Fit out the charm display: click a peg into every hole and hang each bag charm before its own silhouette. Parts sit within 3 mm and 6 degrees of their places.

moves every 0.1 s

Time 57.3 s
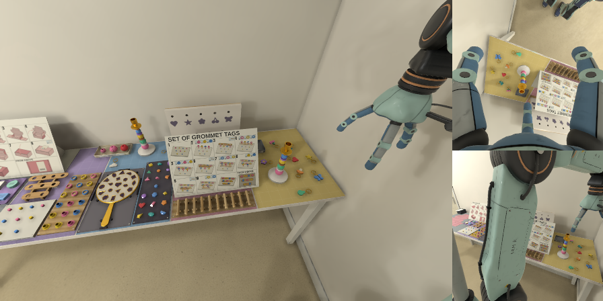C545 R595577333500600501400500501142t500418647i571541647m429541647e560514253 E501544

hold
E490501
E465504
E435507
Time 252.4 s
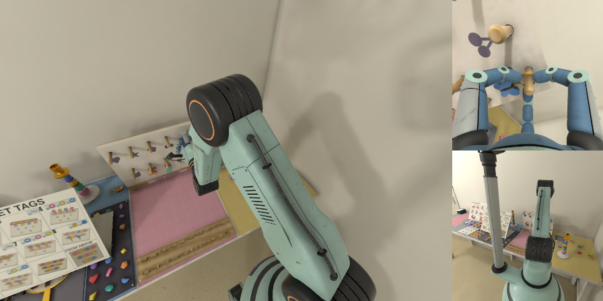C547 R457627387457497590574442534021t500481632i516509632m484510632e501546313 E475547

Rt500499500i501501500m499501500
R500500500t500497500i503502500m497502500
Rt500495500i505503500m496503500
hold
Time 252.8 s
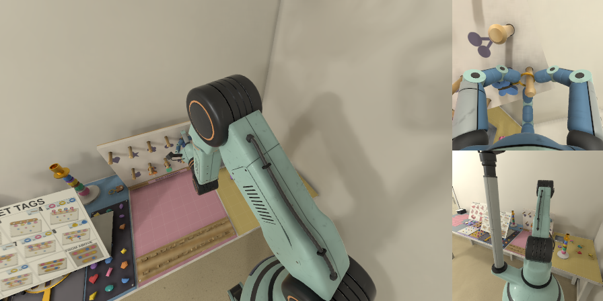C547 R456627387457497590574442534025t500479632i517510632m483510632e501546313 E475547

Rt500497500m497502500
Ri502501501m498501501
Rt500499501
hold
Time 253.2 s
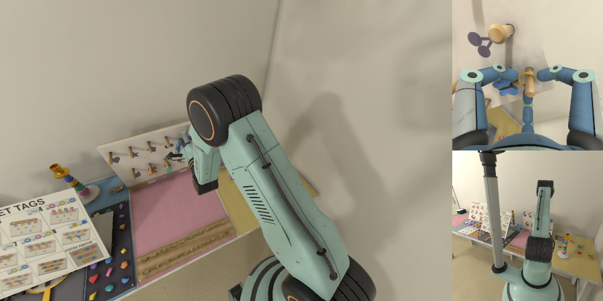C547 R457627387457497590574442534033t500475632i521513632m479513632e501546313 E475547

hold
hold
hold
R503499493
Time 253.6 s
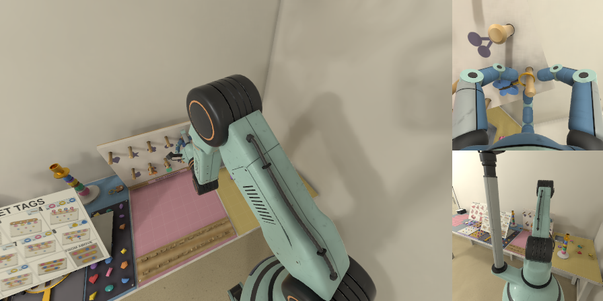C547 R457627387457497590574442534034t500475633i521513633m479513633e501546313 E475547

R507497486
R511497479
R513498475499500500500
R511500483496500501500
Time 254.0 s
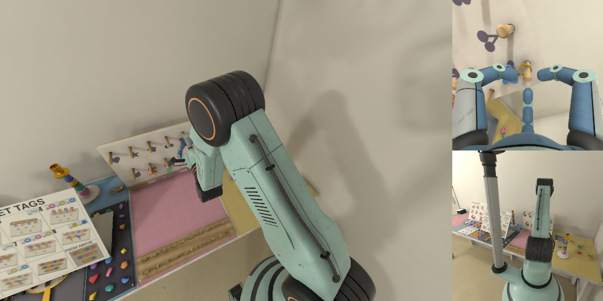C547 R461626378457498590574442534034t500475633i521513633m479513633e502543310 E475547

R510503496491501501500
R519509510484503501500
R530516520477506500500
R539522527474509500500
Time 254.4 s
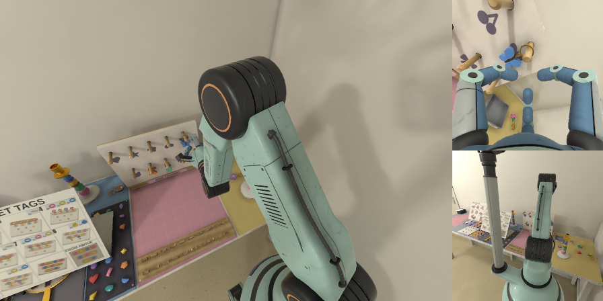C547 R470631381461518590576452543034t500475633i521513633m479513633e509536308 E475547

R544525531474511500500
R547527532474511499500
R546527531475511499500
R548527531475512499500
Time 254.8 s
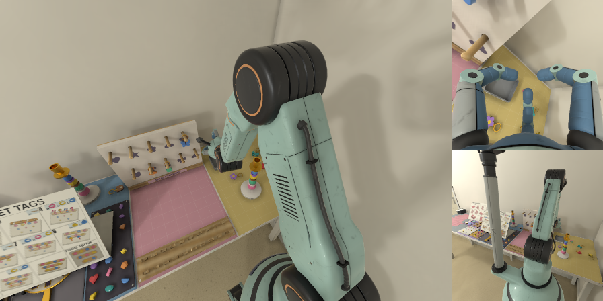C547 R489643395475551582584469545034t500475633i521513633m479513633e521532311 E475547

R548527531475512499500
R548527531476512500500
R548526530476511500500
R549526529476511499500
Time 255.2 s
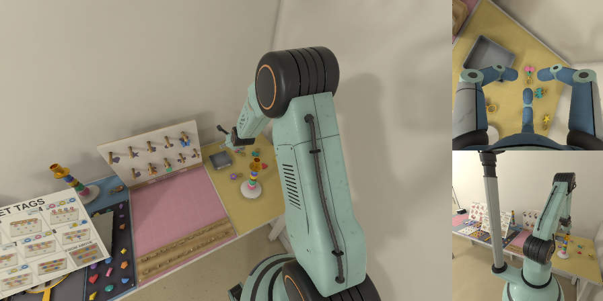C547 R511656408487578562591484539034t500475633i521513633m479513633e531537320 E475547

R551526528477512499500
R551527526478512500500
R550526525478512500500
R545524523480511500500
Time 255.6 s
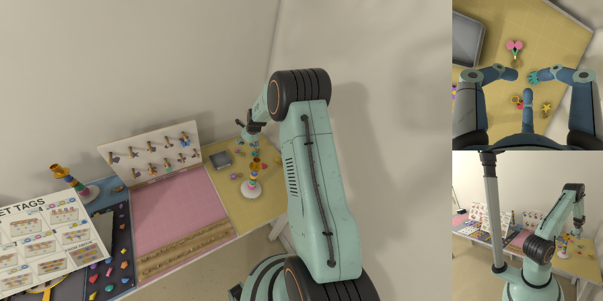C547 R533668420496594533597495526034t500475633i521513633m479513633e539551334 E475547

R540523520482510499500
R532521516484509499500
R526519513486509499500
R517516509489508499500
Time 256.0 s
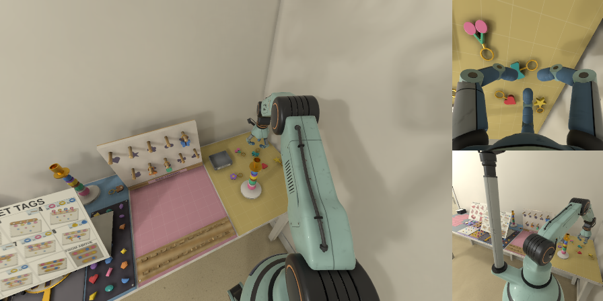C547 R548677426499600509599500512034t500475633i521513633m479513633e547573345 E475547

R510513506491506499500
R504507503495503500500
hold
hold
